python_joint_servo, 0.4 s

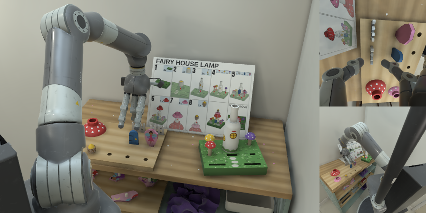R joints -58 45 -34 84 5 75 143, 552 359 100, -6 -4 -100, -81 -58 7, 44, tips 0 -35 176, 30 125 156, 0 32 178, -30 124 157. Torso joints 771. Camera -173 -591 828, 57 65 -50, 75 -66 0
arm.servo_j([-1.014, 0.788, -0.586, 1.460, 0.082, 1.303, 2.490])
arm.gripper.move(0.044)
arm.move_thumb(0.000, -0.035, 0.176)
arm.move_index(0.030, 0.125, 0.156)
arm.move_middle(0.000, 0.032, 0.178)
arm.move_ring(-0.030, 0.124, 0.157)
torso.move(0.771)

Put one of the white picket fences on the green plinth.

arm.servo_j([-1.010, 0.799, -0.581, 1.464, 0.095, 1.285, 2.490])
arm.gripper.move(0.025)
arm.move_thumb(0.000, -0.028, 0.175)
arm.move_index(0.030, 0.124, 0.157)
arm.move_middle(0.000, 0.024, 0.177)
